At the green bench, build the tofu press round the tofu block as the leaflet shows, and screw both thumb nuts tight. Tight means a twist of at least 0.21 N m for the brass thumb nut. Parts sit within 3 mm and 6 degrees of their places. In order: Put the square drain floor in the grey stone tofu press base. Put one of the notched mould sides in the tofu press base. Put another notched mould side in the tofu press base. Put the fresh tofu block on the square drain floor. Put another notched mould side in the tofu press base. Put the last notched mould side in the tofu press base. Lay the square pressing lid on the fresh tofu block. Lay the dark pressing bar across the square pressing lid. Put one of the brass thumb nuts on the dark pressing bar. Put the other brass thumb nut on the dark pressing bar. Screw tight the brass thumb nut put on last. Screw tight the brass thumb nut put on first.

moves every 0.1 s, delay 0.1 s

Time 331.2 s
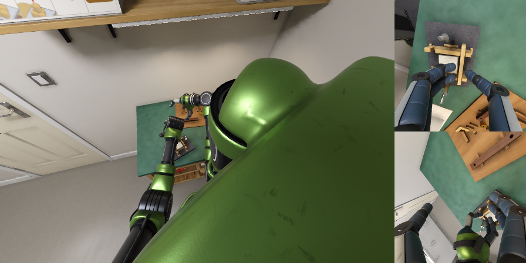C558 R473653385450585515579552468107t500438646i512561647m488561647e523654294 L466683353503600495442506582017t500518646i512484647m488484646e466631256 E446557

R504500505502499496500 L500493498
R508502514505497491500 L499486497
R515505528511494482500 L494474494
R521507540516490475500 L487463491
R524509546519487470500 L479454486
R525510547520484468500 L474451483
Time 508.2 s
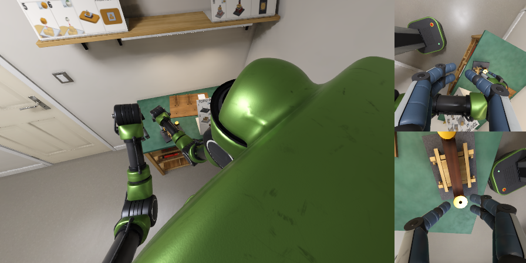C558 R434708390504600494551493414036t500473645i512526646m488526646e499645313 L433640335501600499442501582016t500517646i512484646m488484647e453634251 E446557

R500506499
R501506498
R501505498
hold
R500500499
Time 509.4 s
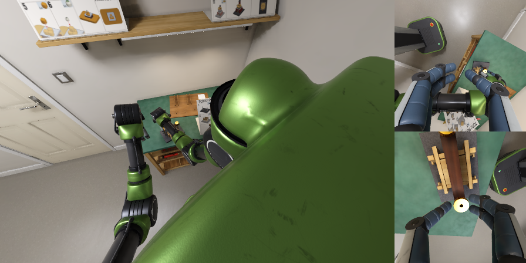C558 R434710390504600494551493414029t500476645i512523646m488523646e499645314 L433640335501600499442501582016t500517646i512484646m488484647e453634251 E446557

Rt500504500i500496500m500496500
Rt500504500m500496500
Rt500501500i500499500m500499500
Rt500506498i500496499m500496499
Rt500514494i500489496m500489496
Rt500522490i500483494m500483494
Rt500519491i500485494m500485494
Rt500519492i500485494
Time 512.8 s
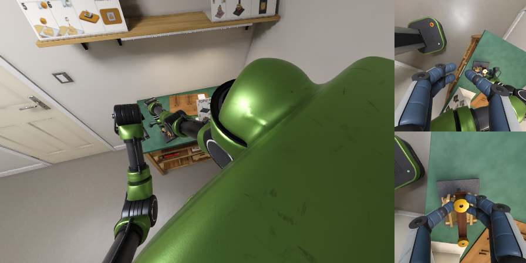C558 R435711389498600507453493588018t500482644i512517646m488517646e480622338 L433640335501600499442501582016t500517646i512484646m488484647e453634251 E446557

R498498498500556501500
R498498498500556501500
R498498498500556501500
R498498498500556501500
R498498499500556501500
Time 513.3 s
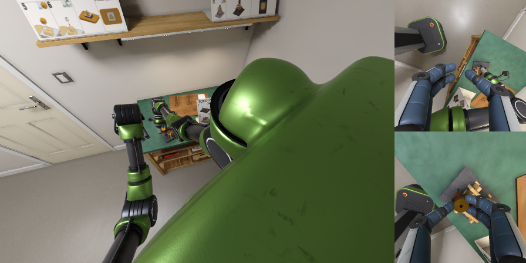C558 R435711389503600507528493596018t500482644i512517646m488517646e488631334 L433640335501600499442501582016t500517646i512484646m488484647e453634251 E446557

R498498499501557501500t500514495i500489496
R498498499501557501500
R499498500501557501500
R499498500501556501500
R499498500501556501500
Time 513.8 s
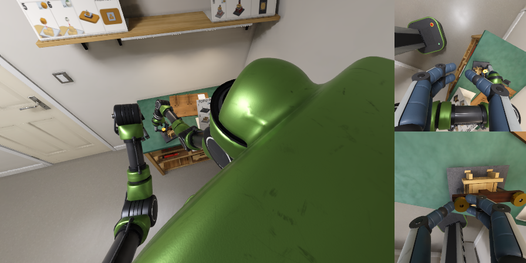C558 R434711389507600503587492548018t500482644i512518646m488517646e495639325 L433640335501600499442501582016t500517646i512484646m488484647e453634251 E446557

R500498500501555501500
R500498500501554501500
R500498500501552501500
R500498500501550500500t500513495m500489496
R500498499501546500500
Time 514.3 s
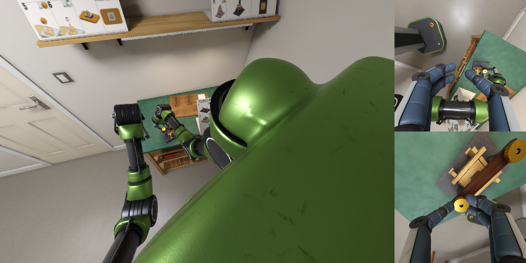C558 R434711390507600498597492476018t500482644i512518646m488517646e500644317 L433640335501600499442501582016t500517646i512484646m488484647e453634251 E446557

R500498499501539500500
R500498499501530501500
R500498499500519501500
hold
hold
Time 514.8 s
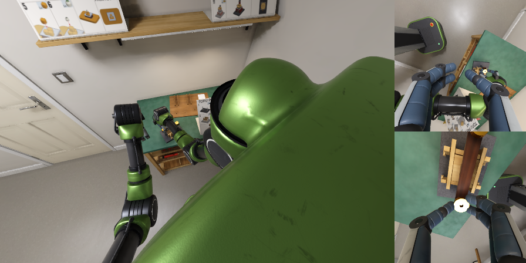C558 R434711390505600495576493435018t500482644i512518646m488517646e500645314 L433640335501600499442501582016t500517646i512484646m488484647e453634251 E446557

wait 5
R500497498
hold
hold
hold
Rt500506498i500494498m500494498
Rt500499500i500499500m500499500
Rt500499500i500501500m500502500
Rt500498500i500503500m500503500
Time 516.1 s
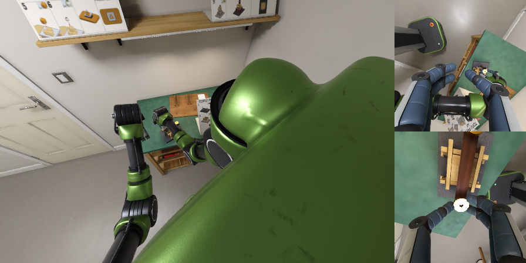C558 R434710390505600495575493434021t500480645i512519646m488518646e500645314 L433640335501600499442501582016t500517646i512484646m488484647e453634251 E446557

R500498499t500497500i500504500m500504500
Rt500493500i500506500m500507500
Ri500506500
Rt500495501
Ri500502500
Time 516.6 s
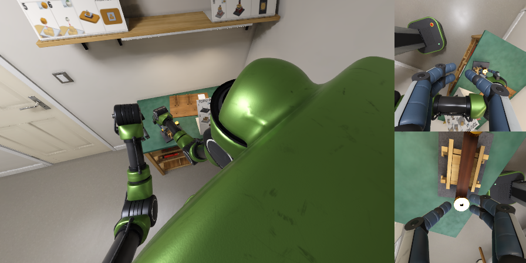C558 R434710390505600495575493434036t500473645i512527646m488526646e500645315 L433640335501600499442501582016t500517646i512484646m488484647e453634251 E446557

Rm500501500
R500499498501496500500m500501500
R500498498501490500500
R500498498501480500500
R500498498500470499500
R500499498500461500500
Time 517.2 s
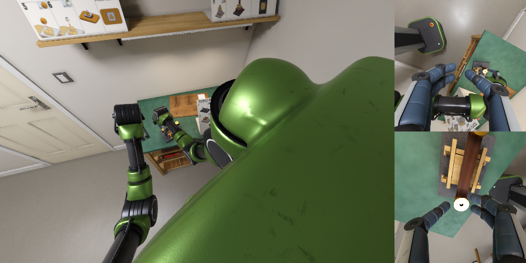C558 R434710390506600496583493444037t500472645i512527646m488527646e500645315 L433640335501600499442501582016t500517646i512484646m488484647e453634251 E446557

R500499498500455500500
R500499498500451500500
R500498498500448500500
R500498498499445500500
R500499497499444501500
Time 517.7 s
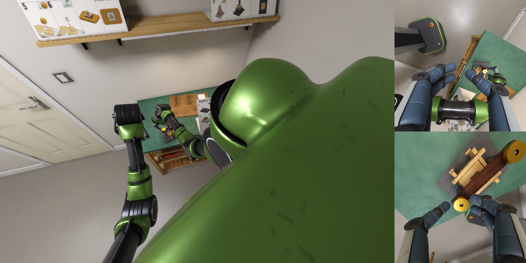C558 R434710390508600501600492505037t500472645i512527646m488527646e498642321 L433640335501600499442501582016t500517646i512484646m488484647e453634251 E446557

R500498498499444501500
R501498498499444501500
R501498498499444500500
R501498497499444500500
R501498497499444500500
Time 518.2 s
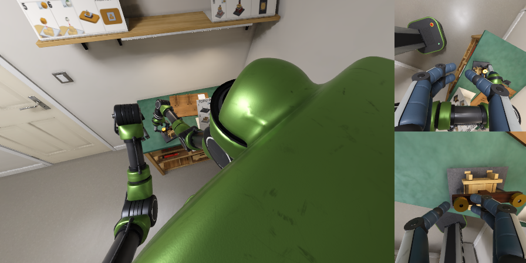C558 R434710390505600506567492573037t500472645i512527646m488527646e492635331 L433640335501600499442501582016t500517646i512484646m488484647e453634251 E446557

R501498497499444500500
R501498497499444500500
R501498497500444500500
R501498497500444500500
R502498498500444500500
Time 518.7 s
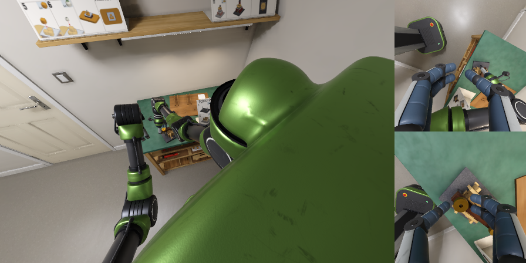C558 R435710389500600508497492600037t500472646i512527646m488527646e484626337 L433640335501600499442501582016t500517646i512484646m488484647e453634251 E446557

R502498498499444499500
R502498498499444499500
R502498498500444499500
R502498498500444499500
R501498498500444500500
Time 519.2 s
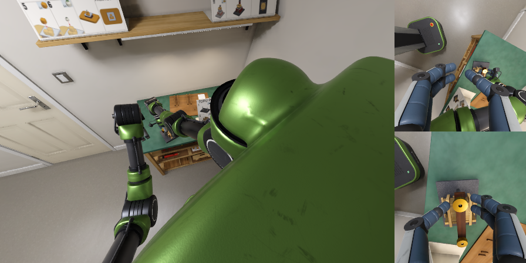C558 R435710390495600505428493569037t500472645i512527646m488527646e478622337 L433640335501600499442501582016t500517646i512484646m488484647e453634251 E446557

R502498498500444499500
R501498499500444499500
R502498499500444499500
R501498499500444500500
R501499499500444500500
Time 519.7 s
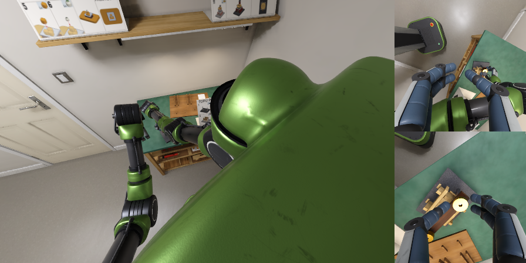C558 R435710390493600500400493498037t500472646i512527646m488527646e480629329 L433640335501600499442501582016t500517646i512484646m488484647e453634251 E446557

R501499499501444500500
R500499499501443499500
R500498499501443499500
R500498499501444500500
R500499499500444500500
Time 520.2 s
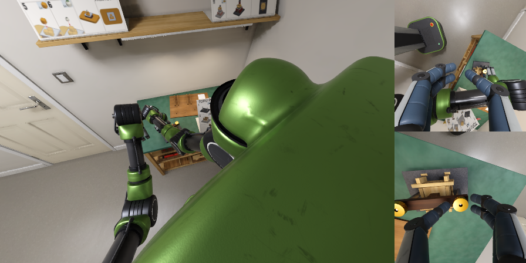C558 R435710390496600494431493428037t500472646i512527646m488527646e487638320 L433640335501600499442501582016t500517646i512484646m488484647e453634251 E446557

R500499499500444500500
R500499499501445500500
R500499499501447500500
R499498499501449501500
R499498499501451501500
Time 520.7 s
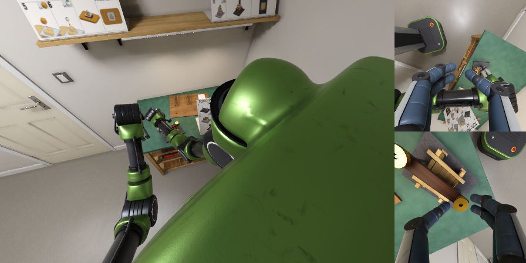C558 R435710390501600492499492400037t500472646i512527646m488527646e495644315 L433640335501600499442501582016t500517646i512484646m488484647e453634251 E446557

R500499499501457501500
R500499499501465501500
R500499499501476500500
R500499499500486500500
hold
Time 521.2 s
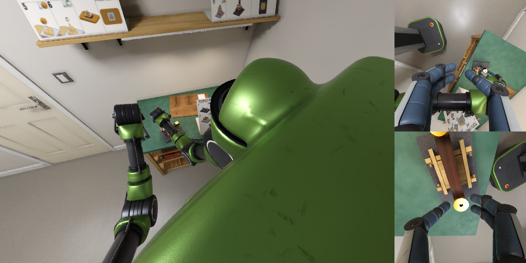C558 R434710390504600494548493413037t500472646i512527646m488527646e498645314 L433640335501600499442501582016t500517646i512484646m488484647e453634251 E446557

hold
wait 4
R501499498
R501500498
hold
hold
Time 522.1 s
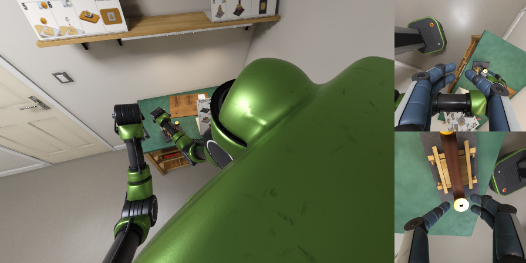C558 R434710390504600494551493414037t500472646i512527646m488527646e499645314 L433640335501600499442501582016t500517646i512484646m488484647e453634251 E446557

hold
Rt500504500i500496500m500496500
Rt500505500i500490500m500490500
Rt500505500i500495500m500496500
Rt500505500i500495500m500495500
Rt500505500i500497500m500496500
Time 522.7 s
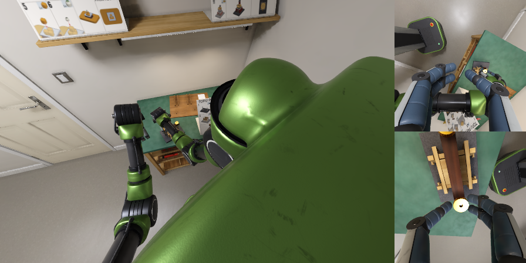C558 R435710390504600494551493414026t500477645i512520646m488521646e499645314 L433640335501600499442501582016t500517646i512484646m488484647e453634251 E446557

Rt500503499m500497499
Rt500510496i500492497m500492497
Rt500516493i500486495m500487495
Rm500488496
Rt500515494
R500498498500501500500
R500498499500507500500
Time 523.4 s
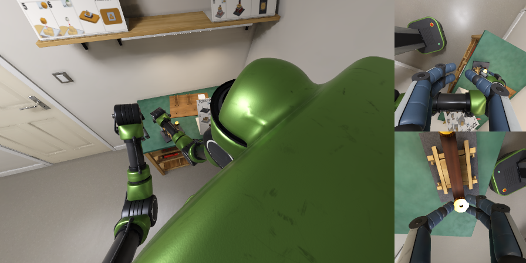C558 R435711390504600494551493414018t500482644i512517646m488517646e499645314 L433640335501600499442501582016t500517646i512484646m488484647e453634251 E446557

R500498499500514500500
R501498499500526500500
R501498499501536500500
R501498498501544500500
R501498498501548500500
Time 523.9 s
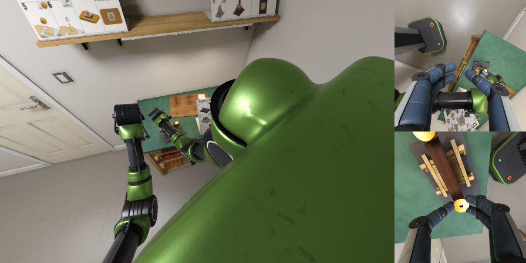C558 R435711390502600493518492402018t500482644i512517646m488517646e496644314 L433640335501600499442501582016t500517646i512484646m488484647e453634251 E446557

R501498498500551500500
R502498498500554500500t500514495i500489496
R502498498500556500500
R502498498500556499500t500513495
R501498498500556499500
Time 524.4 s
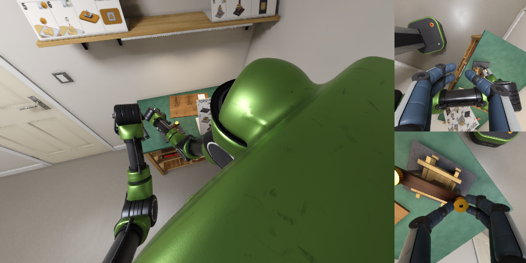C558 R435711390495600493448492415018t500482644i512517646m488517646e490640318 L433640335501600499442501582016t500517646i512484646m488484647e453634251 E446557

R501498497500556499500
R501498497500556499500
R501498497500556499500
R501498497500556500500
R501498497500556500500
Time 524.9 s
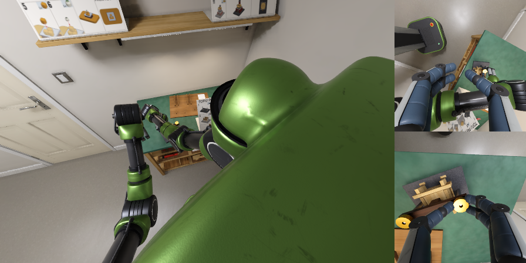C558 R435711390492600498403492476018t500481644i512517646m488516646e482632327 L433640335501600499442501582016t500517646i512484646m488484647e453634251 E446557

R501498496500556500500
R500498497499556500500
R500498497499557500500
R500498497499557500500
R500498496499556500500
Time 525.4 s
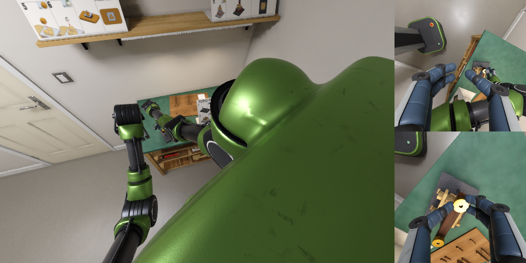C558 R435711390493600504414492551018t500481644i512517646m488516646e478623335 L433640335501600499442501582016t500517646i512484646m488484647e453634251 E446557

R500498497499556500500
R499498497499556500500
R499498497500556500500
R499498497500556500500
R499498497500556501500
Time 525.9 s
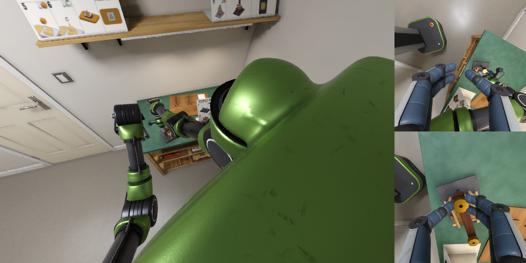C558 R435711389498600508475492596018t500481644i512517646m488517646e482624338 L433640335501600499442501582016t500517646i512484646m488484647e453634251 E446557

R499498497500556501500
R499498498500556501500
R499498498500557501500
R499498498500557501500
R499498498500556501500
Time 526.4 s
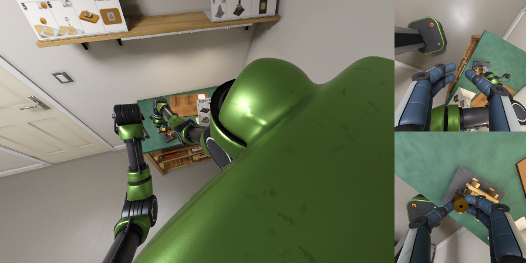C558 R434711389504600507550492586018t500482644i512517646m488517646e490633332 L433640335501600499442501582016t500517646i512484646m488484647e453634251 E446557

R499498499500556501500
R499498499500556501500
R499498499500556501500
R499498499500556501500
R499498499500556501500
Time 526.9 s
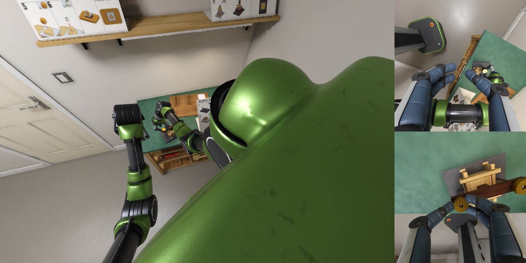C558 R434711390507600502596492527018t500482644i512517646m488517646e497641323 L433640335501600499442501582016t500517646i512484646m488484647e453634251 E446557

R499498499501554501500
R500498499501552500500
R500497499501549500500
R500498499501546500500
R500498499501539500500
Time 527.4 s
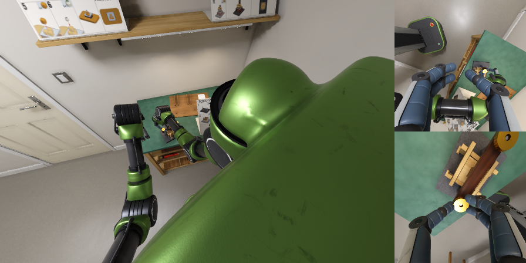C558 R434711390507600497590493457018t500482644i512517646m488517646e500645316 L433640335501600499442501582016t500517646i512484646m488484647e453634251 E446557

R500498499501530500500t500512496
R500497499501518500500
hold
hold
hold
